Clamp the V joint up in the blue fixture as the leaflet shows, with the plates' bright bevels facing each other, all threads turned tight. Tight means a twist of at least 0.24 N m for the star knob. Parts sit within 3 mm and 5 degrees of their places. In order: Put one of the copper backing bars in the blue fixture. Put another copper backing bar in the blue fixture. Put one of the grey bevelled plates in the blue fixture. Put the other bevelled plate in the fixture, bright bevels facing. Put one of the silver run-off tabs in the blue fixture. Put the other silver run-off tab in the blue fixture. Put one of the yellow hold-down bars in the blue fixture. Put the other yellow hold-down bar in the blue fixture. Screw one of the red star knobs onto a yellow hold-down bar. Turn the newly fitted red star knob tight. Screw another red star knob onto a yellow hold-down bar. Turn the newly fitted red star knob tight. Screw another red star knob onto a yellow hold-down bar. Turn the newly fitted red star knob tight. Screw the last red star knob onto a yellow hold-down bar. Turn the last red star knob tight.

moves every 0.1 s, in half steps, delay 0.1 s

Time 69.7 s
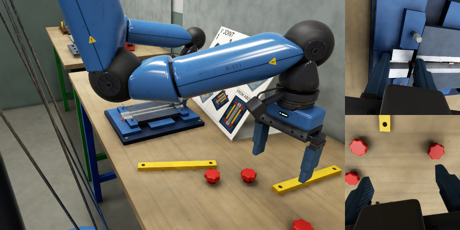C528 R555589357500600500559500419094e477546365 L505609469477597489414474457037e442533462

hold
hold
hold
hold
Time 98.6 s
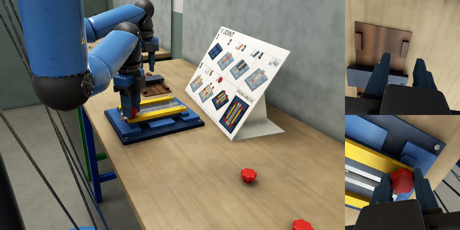C528 R471602438500600500446500416034e455548360 L475594515500600500411500455037e412545468

R500502500500614500500
R500502500500606500510
R500502500500570500500
R500502500500530500500
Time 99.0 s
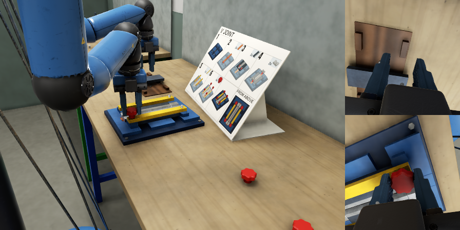C528 R471602438500600500401500490034e455548360 L476594515500600500411500455037e412545468

hold
hold
hold
hold
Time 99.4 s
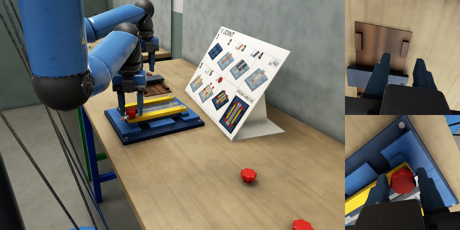C528 R471603438500600500400500497044e455548360 L476594515500600500411500455037e412545468

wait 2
R500500500500452500500
R500500500500402500500
R500500500500386500500
R500500500500386500500
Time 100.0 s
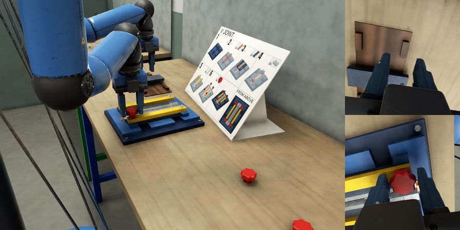C528 R471603438500600500413500451044e455548360 L476594515500600500411500455037e412545468

R500498500500384500500
R500498500500384500500
R500500500500384500500
R500500500500384500500
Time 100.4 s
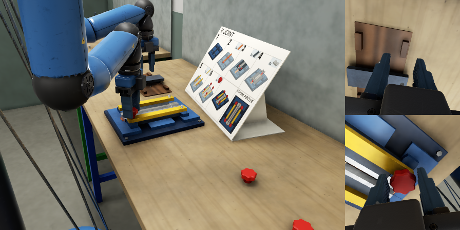C528 R471603438500600500483500401044e455548360 L476594515500600500411500455037e412545468

R500500500500386500500
R500498500500386500500
R500498500500384500500
R500500500500384500500
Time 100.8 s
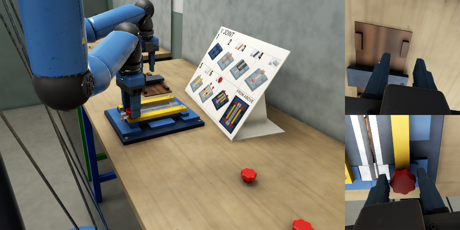C528 R471602438500600500574500432044e455548360 L476594515500600500411500455037e412545468

R500500500500384500500
R500500500500384500500
R500500500500384498500
R500498498500386498500
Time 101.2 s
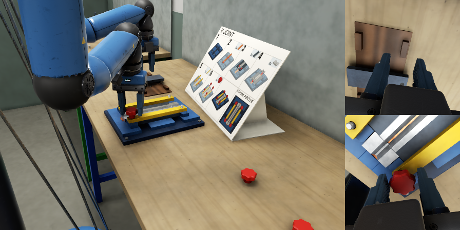C528 R471603438500600500599500515044e455548360 L476594515500600500411500455037e412545468

R498498499500386500500
R498500500500384500500
R500500500500384500500
R500500500500384500500
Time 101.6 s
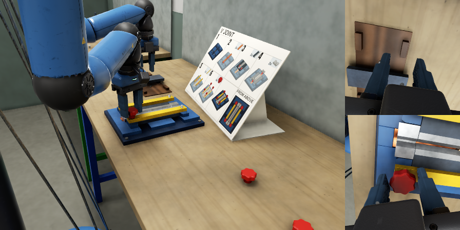C528 R471603438500600500560500580044e455548360 L476594515500600500411500455037e412545468

R500500500500384500500
R500500500500392500460
R500498500500430500460
R500498500500472500460
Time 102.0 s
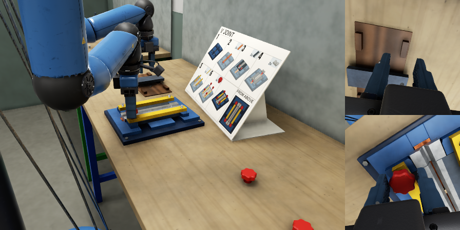C528 R471602438500600500480500598044e455548360 L476594515500600500411500455037e412545468

R500500500500492500500
R500500500500498500466
hold
hold
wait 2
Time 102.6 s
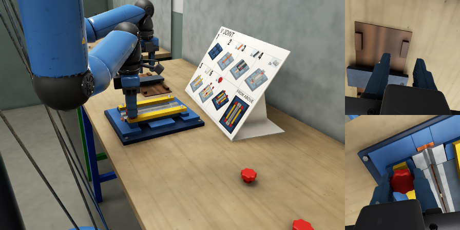C528 R471602438500600500476500597033e455548360 L476594515500600500411500455037e412545468

R500500500500550500500
R500500500500600500500
R500500500500614500500
R500500500500614500500
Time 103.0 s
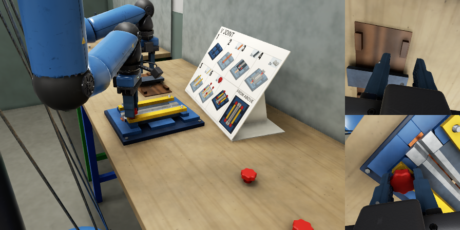C528 R471602438500600500524500597033e455548360 L476594515500600500411500455037e412545468

R500500500500616500500
R500500500500616500500
R500500500500616500500
R500500500500616500500
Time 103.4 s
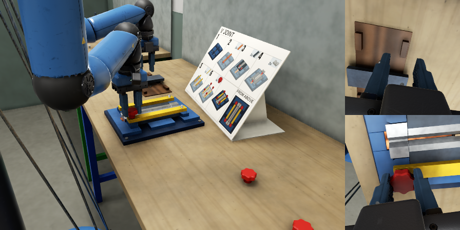C528 R471602438500600500595500532033e455548360 L476594515500600500411500455037e412545468

R500500500500616500500
R500500500500616500500
R500500500500616500500
R500500500500616500500
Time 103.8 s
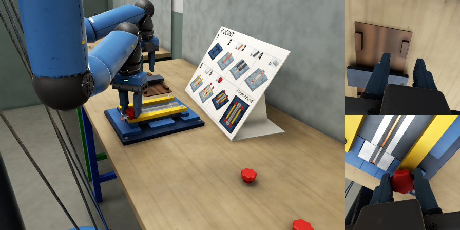C528 R471603438500600500590500456033e455548360 L476594515500600500411500455037e412545468

R500500500500616500500
R500500500500616500500
R500500500500616500500
R500500500500616500500
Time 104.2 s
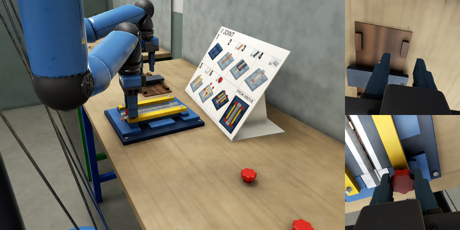C528 R471603438500600500523500403033e455548360 L476594515500600500411500455037e412545468

R500500500500614500500
R500500500500614500500
R500500500500616500500
R500500500500616500500
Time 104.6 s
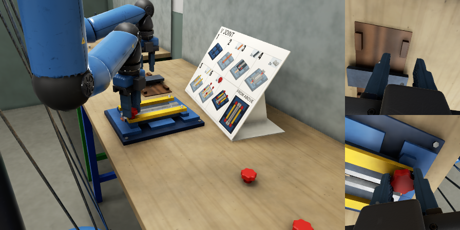C528 R471603438500600500439500421033e455548360 L476594515500600500411500455037e412545468

R500500500500616500500
R500500500500608500511
R500500500500570500500
R500500500500530500500
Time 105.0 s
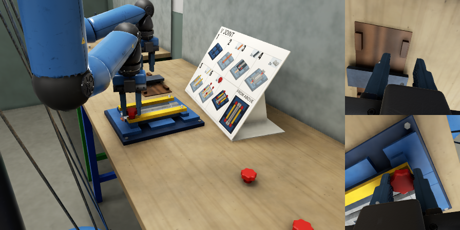C528 R471603438500600500400500494033e455548360 L476594515500600500411500455037e412545468

hold
hold
hold
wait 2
R500500500500452500500
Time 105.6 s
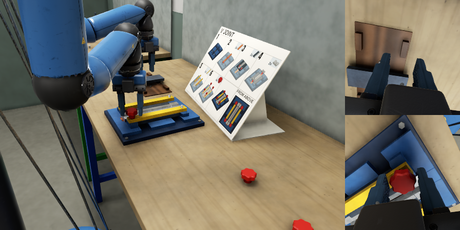C528 R471603438500600500400500497044e455548360 L476594515500600500411500455037e412545468

R500500500500402500500
R500500500500386500500
R498500500500384500500
R498498500500384500500
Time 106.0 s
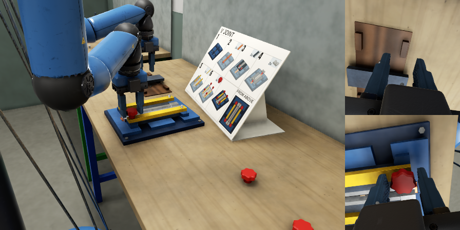C528 R471603438500600500425500433044e455548360 L476594515500600500411500455037e412545468

R500498500500384500500
R500500500500384500500
R500500500500384500500
R500500500500384500500
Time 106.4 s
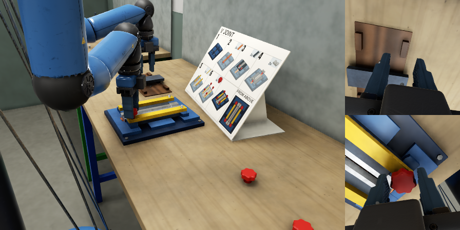C528 R471603438500600500505500400044e455548360 L476594515500600500411500455037e412545468

R500500500500386500500
R500500500500386500500
R500500500500384500500
R500498500500384500500
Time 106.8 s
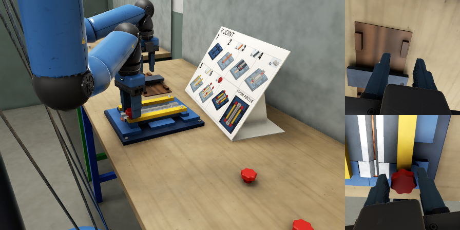C528 R471603438500600500581500441044e455548360 L476594515500600500411500455037e412545468

R500498500500384500500
R500500500500384498500
R500500498500384498500
R500500498500386500500
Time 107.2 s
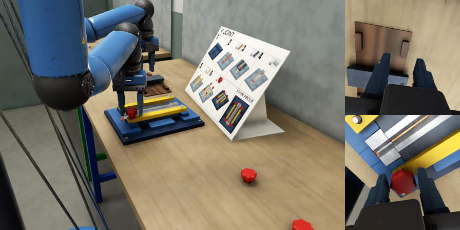C528 R471603438500600500599500515044e455548360 L476594515500600500411500455037e412545468

R500500500500386500500
R500500500500384500500
R500498500500384500500
R500498500500384500500
